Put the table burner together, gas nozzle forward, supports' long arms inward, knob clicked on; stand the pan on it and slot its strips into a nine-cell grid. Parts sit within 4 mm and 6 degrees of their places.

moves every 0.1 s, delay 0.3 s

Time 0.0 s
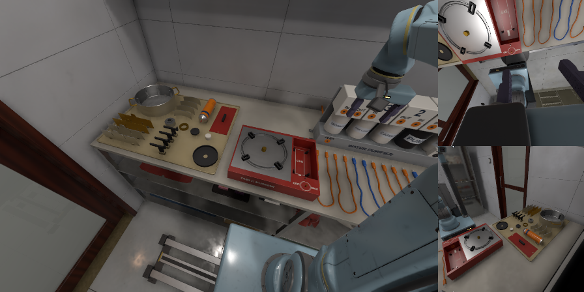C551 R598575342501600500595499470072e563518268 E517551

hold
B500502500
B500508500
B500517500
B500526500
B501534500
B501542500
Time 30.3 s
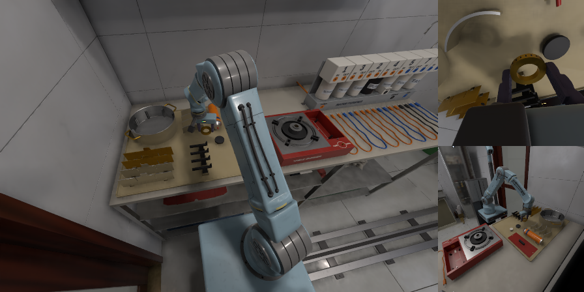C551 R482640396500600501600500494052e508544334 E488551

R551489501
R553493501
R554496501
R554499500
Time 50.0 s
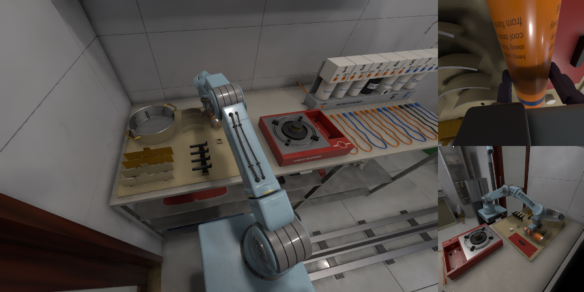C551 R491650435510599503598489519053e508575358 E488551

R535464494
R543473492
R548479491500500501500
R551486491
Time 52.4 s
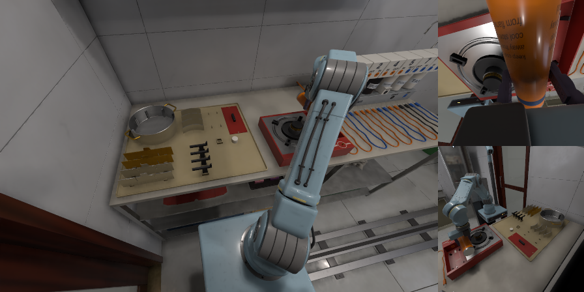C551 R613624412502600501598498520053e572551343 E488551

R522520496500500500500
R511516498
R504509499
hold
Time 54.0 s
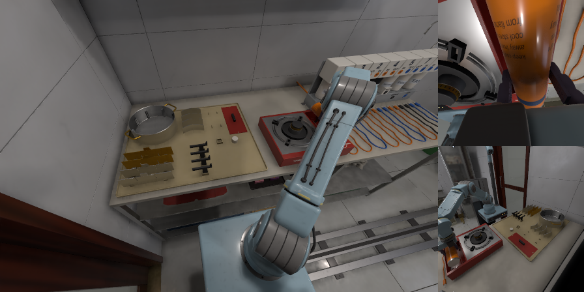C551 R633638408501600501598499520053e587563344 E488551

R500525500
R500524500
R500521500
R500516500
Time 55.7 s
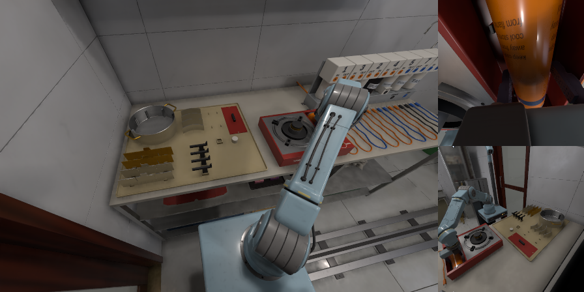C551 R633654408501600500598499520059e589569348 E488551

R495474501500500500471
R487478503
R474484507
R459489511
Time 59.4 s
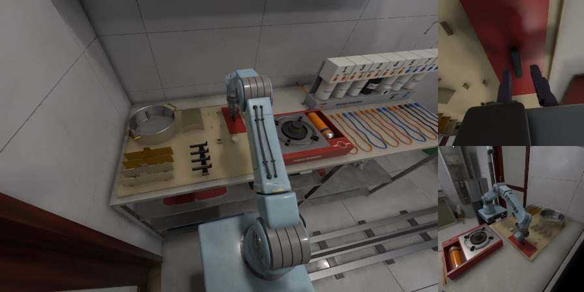C551 R523654437501600501598499520030e528570361 E488551

R501505500
R500502500
hold
R500500500
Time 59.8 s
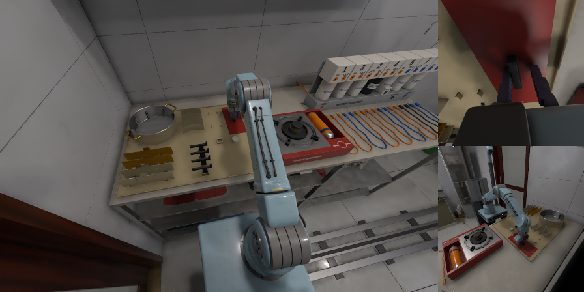C551 R524660437501600501598499520030e529573363 E488551

R500499500500500500470
hold
R500500500
hold
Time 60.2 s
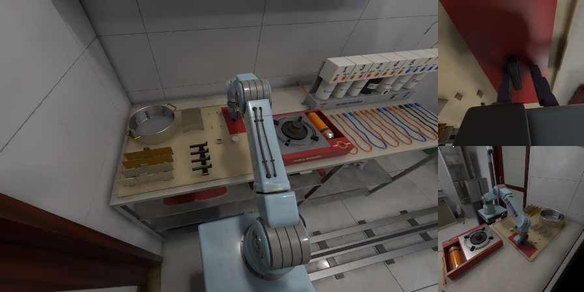C551 R524660437501600501598499520030e529573363 E488551

hold
hold
hold
hold
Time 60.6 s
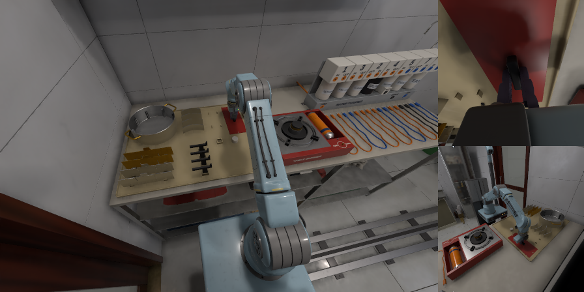C551 R524660437501600501598499520013e529573363 E488551

R500496500
R500489500
R501480500
R503472499
R508461498
R515454496
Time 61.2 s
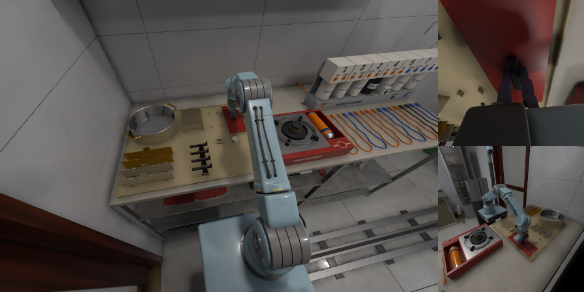C551 R524657437501600501598499520013e529572362 E488551

R525456494
R534462492
R541470491
R545477489
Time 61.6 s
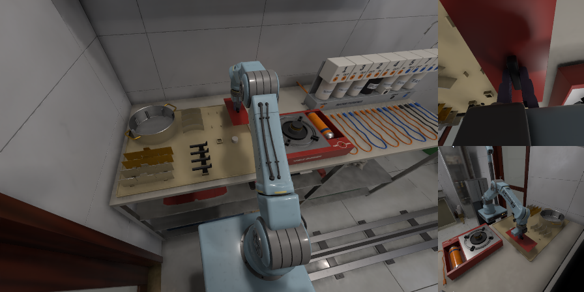C551 R529640436501600501598499520013e531564358 E488551

R548485488
R550491488
R550495488
R551498488
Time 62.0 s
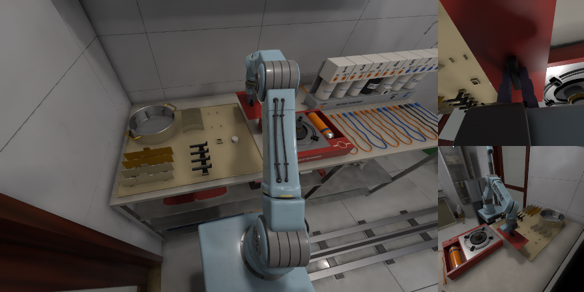C551 R547628431501600501598499520013e540555353 E488551

R552498487
R551500488
R551500488
R550500488
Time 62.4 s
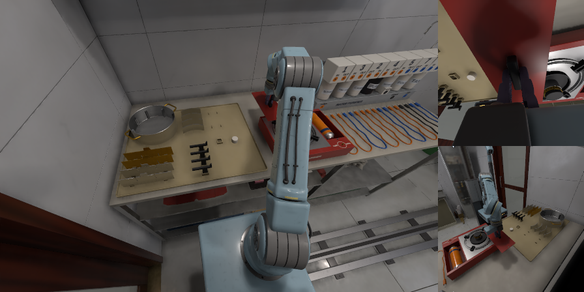C551 R569626426501600501598499520013e551551349 E488551

R550499488
R551499487
R551500487
R551501488
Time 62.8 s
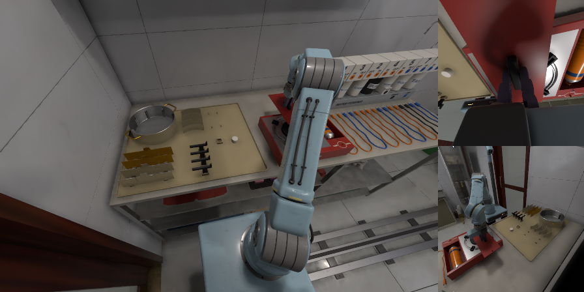C551 R591626420501600501598499520013e562551346 E488551

R551503488
R550505488
R549508488500500500500
R547513489
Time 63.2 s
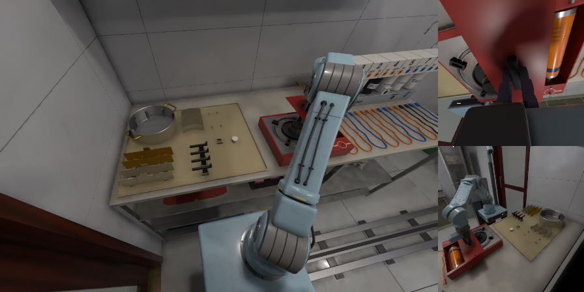C551 R614627414501600501598499520013e574554345 E488551

R536519491
R523521494
R510516498
R503509500
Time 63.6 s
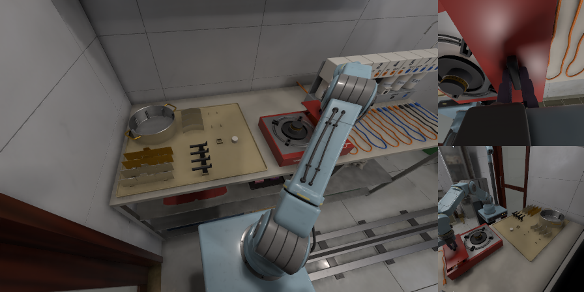C551 R634631409501600500598499520013e586561344 E488551

hold
hold
hold
hold
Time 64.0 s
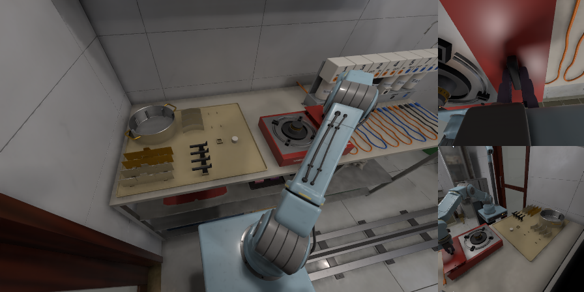C551 R639638408501600500598499520013e590565345 E488551

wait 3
R500505499
R500509498
R500509499
R501506500
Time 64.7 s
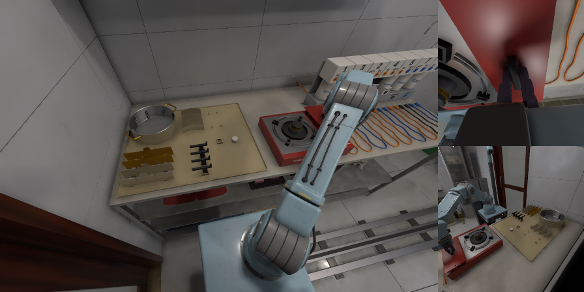C551 R639638408501600501598499520013e590565345 E488551

R500507500
R500508500
R500506500
hold
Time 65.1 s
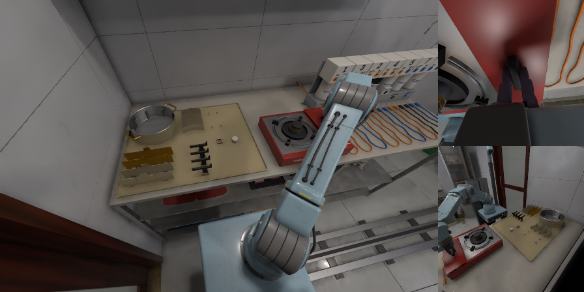C551 R639642407501600501598499520013e591566345 E488551

hold
R500501499500499500510
hold
hold
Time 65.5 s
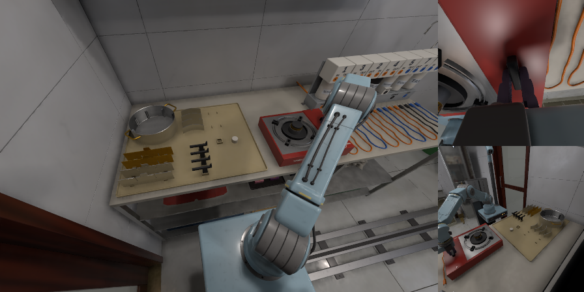C551 R639643408501600501598499520013e591567345 E488551

hold
R499499500
R496497500
R496492499
R498484500
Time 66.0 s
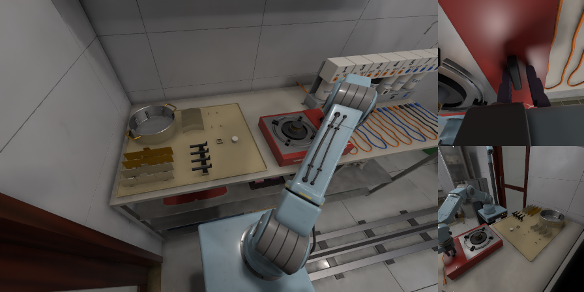C551 R639644407501600501598499521023e591567345 E488551

R494482501500499500495
R483486503500497500500
R469492505500494501500
R456494508500492501500
